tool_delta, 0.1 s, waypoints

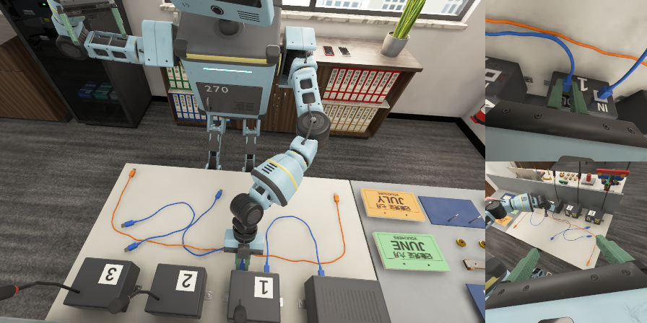R -381 268 658, 39 63 -67, -86 -2 -51, 110. L 24 735 194, -3 89 -45, 100 -1 -7, 15. Base. Camera 789, 3 77 64, 100 -3 0

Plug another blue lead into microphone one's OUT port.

R500500499500500500500 L501501499500500499521 B500500500
